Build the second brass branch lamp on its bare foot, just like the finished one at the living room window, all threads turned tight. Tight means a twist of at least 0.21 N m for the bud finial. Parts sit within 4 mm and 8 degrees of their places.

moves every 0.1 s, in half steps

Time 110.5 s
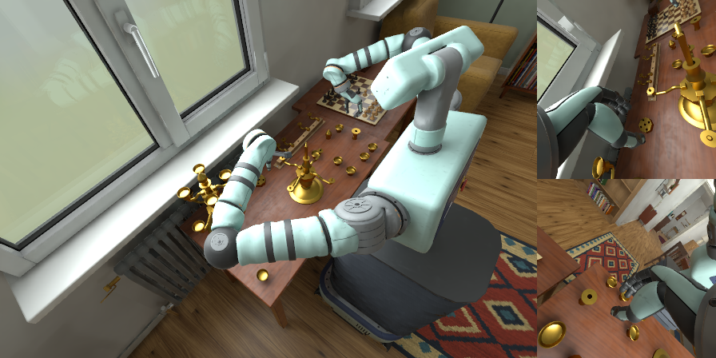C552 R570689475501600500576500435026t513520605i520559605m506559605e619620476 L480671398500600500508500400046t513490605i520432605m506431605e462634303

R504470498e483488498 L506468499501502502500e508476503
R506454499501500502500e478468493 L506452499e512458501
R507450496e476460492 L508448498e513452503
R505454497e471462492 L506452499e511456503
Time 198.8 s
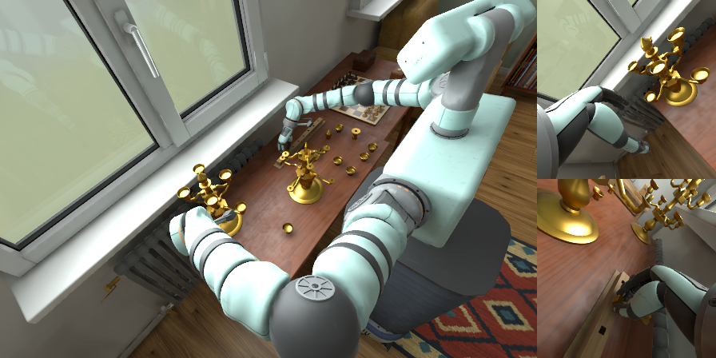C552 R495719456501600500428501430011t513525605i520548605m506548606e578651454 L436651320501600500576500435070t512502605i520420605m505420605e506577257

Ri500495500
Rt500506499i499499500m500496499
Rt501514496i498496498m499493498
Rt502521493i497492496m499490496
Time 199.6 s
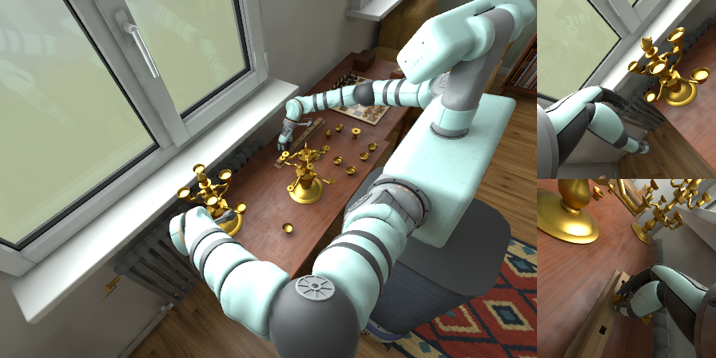C552 R496718456501600500428501430007t512527604i520547605m504547605e578651454 L436651320501600500576500435070t512502605i520420605m505420605e506577257

R507472496
R507468496
R508470498
R507482496
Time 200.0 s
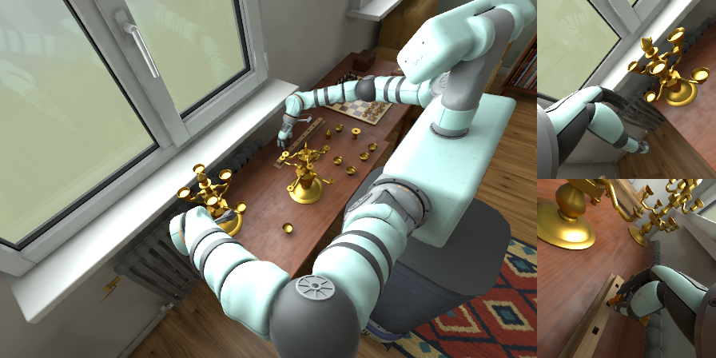C552 R495713456501600500428501430007t512527604i520547605m504546606e580648457 L436651320501600500576500435070t512502605i520420605m505420605e506577257

R507492496
hold
hold
R524484490500484500500
R543470482501466502500
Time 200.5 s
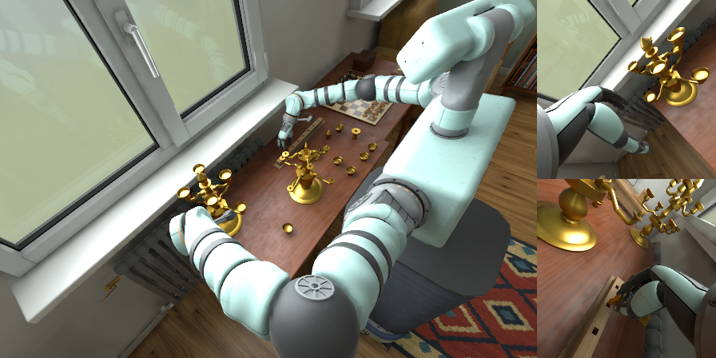C552 R497711456502600500432501427007t512527604i520547605m504546606e581647458 L436651320501600500576500435070t512502605i520420605m505420605e506577257

R556458478501448502500
R564448476498432501500
R561446475498422501500
R553446477500420500500
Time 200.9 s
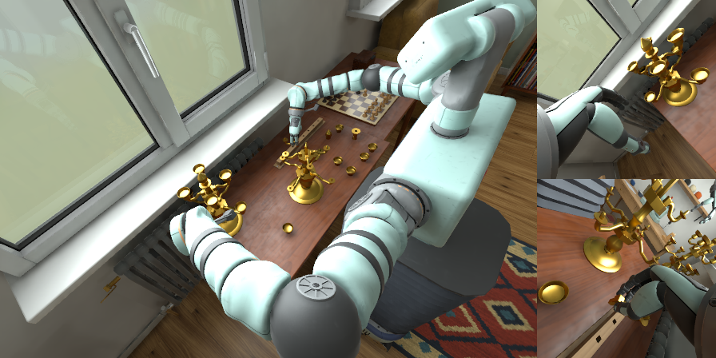C552 R509702451499600501472501404007t512527604i520547605m504546606e585640463 L436651320501600500576500435070t512502605i520420605m505420605e506577257

R545448479499420498500
R539450480497420499500
R534452483497420499500
R529454483500420500500
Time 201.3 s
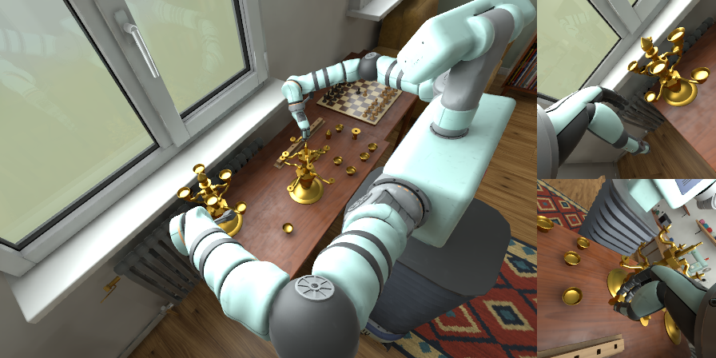C552 R516691448499600500531500405007t512527604i520547605m504546606e579629463 L436651320501600500576500435070t512502605i520420605m505420605e506578257

R525458483500420500500
R521460485499420498500
R516462487499420498500
R511464487497420499500m500488494
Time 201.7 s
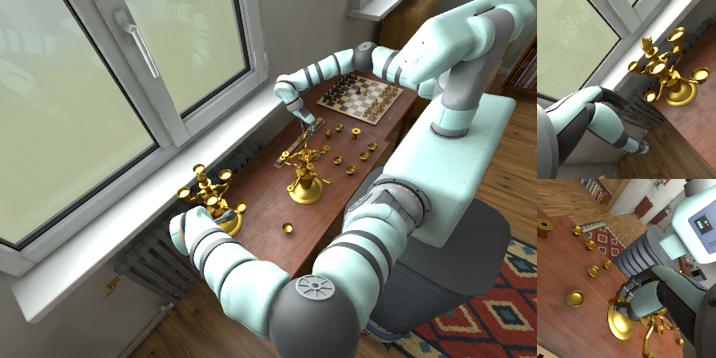C552 R519683445498600499580501439007t512527604i520547605m504546606e572617459 L436651320501600500576500435070t512502605i520420605m505420605e506577257

R509466486497420499500
R507468487499420498500
R505470488500420500500
R503472487500420500500
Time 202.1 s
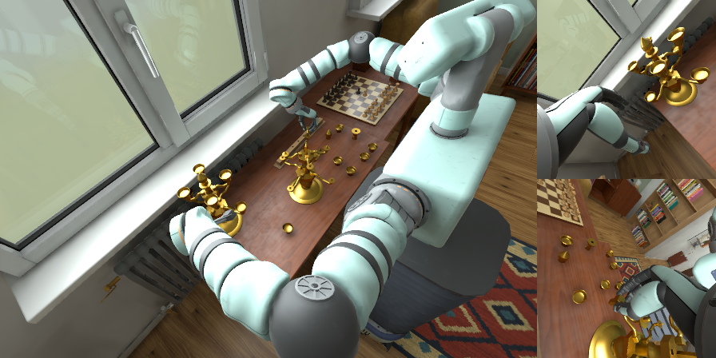C552 R519676443499600497600500496007t513527604i520547605m503545605e565605452 L436651320501600500576500435070t512502605i520420605m505420605e506577257

R500474487499422498500e470468459
R498476488499422498500
R497478486499422498500t501521492
R497480486500422500500
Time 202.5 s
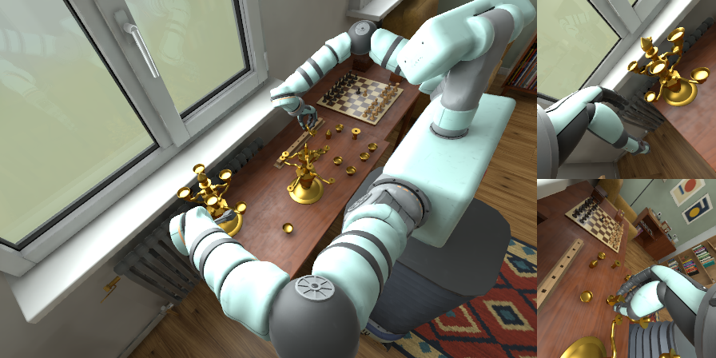C552 R518671440502600497585500553007t513527604i520547605m503545605e563596447 L436651320501600500576500435070t512502605i520420605m505420605e506577257

R496482484500422500500
R495482482499422498500
R494484480499422498500
R494486480499424498500
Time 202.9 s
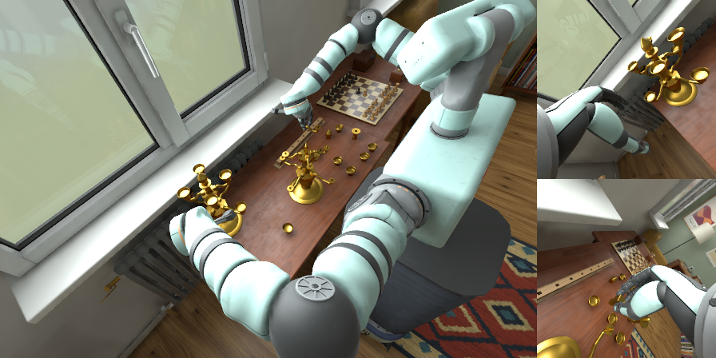C552 R516667436505600499540499592007t512527604i520547605m503545605e565587445 L436651320501600500576500435070t512502605i520420605m505420605e506577257

R493488479499424498500e507488501
R495490478499422498500
R496492475500422500500t500520492m501489493
R497492472500422500500
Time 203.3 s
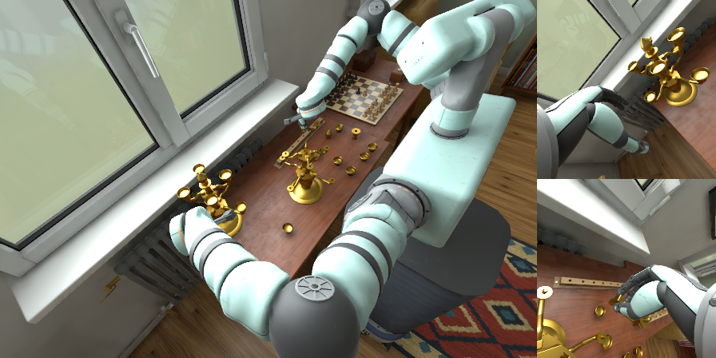C552 R514665431506600502481499598007t512527604i520547605m502545605e569582446 L436651320501600500576500435070t512502605i520420605m505420605e506577257

R496494471499422498500
R498498470499424498500m503489493
R500500466500424500500
R501500463498422501500m502489494
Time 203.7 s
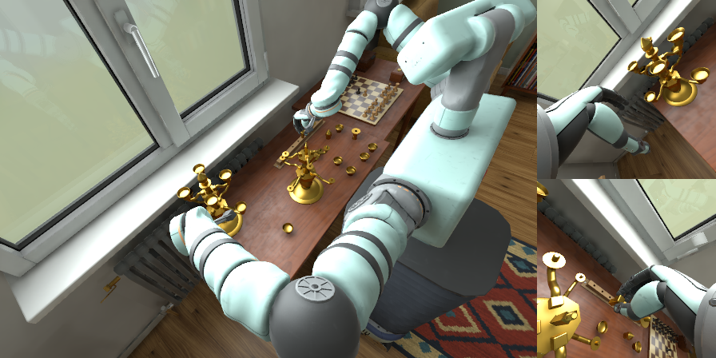C552 R512664424505600506429499571007t511526604i520546604m507545605e574580450 L436651320501600500576500435070t512502605i520420605m505420605e506578257

R503502462499422498500m498492496
R505504461500424500500
R505506461498432501500
R507506465498442501500
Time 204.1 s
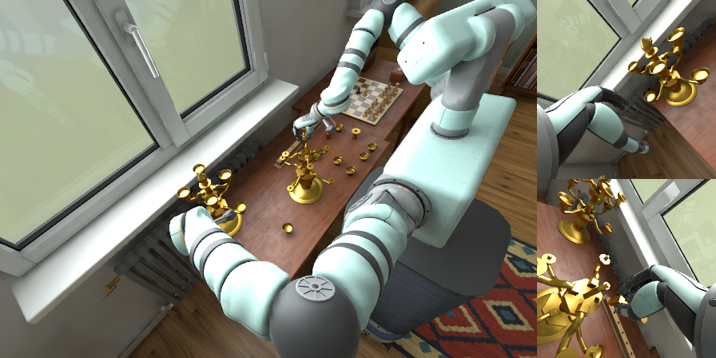C552 R512665416501600508402499521007t510527604i520545604m506546605e580582455 L436651320501600500576500435070t512502605i520420605m505420605e506578257

R507506474500458500500t504521492i498493497m498489494
R505504484500474500500
R504502491497486499500
hold
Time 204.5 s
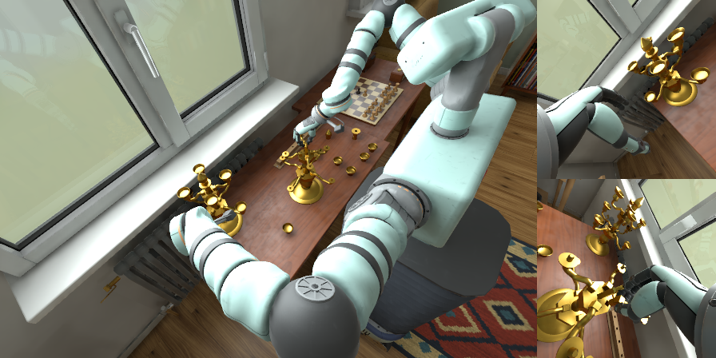C552 R513666412499600508400500498007t511527604i520546604m506546605e581583456 L436651320501600500576500435070t512502605i520420605m505420605e506578257

hold
hold
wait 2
Rt504521493i498492497m499488493
R507502501
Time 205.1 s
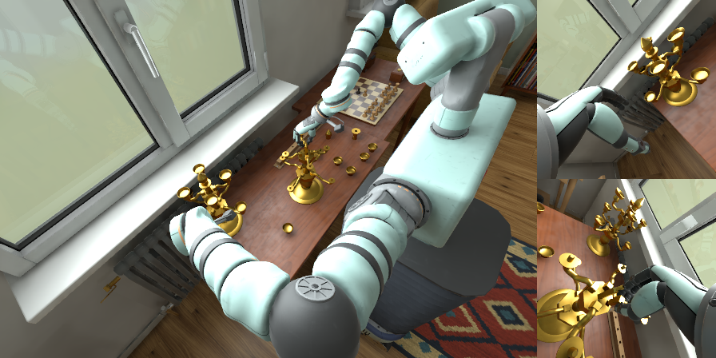C552 R513666412500600508400500498007t511527604i520546604m507546605e581583457 L436651320501600500576500435070t512502605i520420605m505420605e506578257

hold
Rm496490494
hold
hold
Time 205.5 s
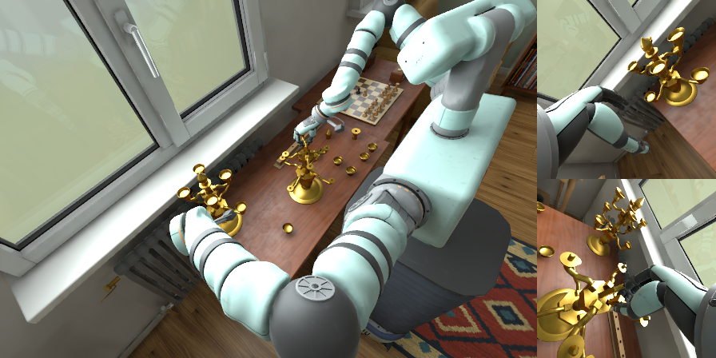C552 R513666412500600508400500498007t512527605i519547605m505546605e582584457 L436651320501600500576500435070t512502605i520420605m505420605e506578257

R504506498504506500500t503521492m500488494
R502512499507510501500
R504518498507508501500
R504520498m496490494
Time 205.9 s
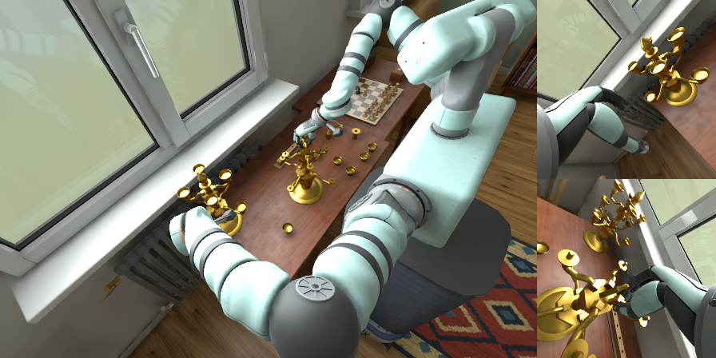C552 R513668412500599511400499503007t513527605i519546605m508545605e578584455 L436651320501600500576500435070t512502605i520420605m505420605e506578257

R504520500
R504516500
R504510500m500488494
hold
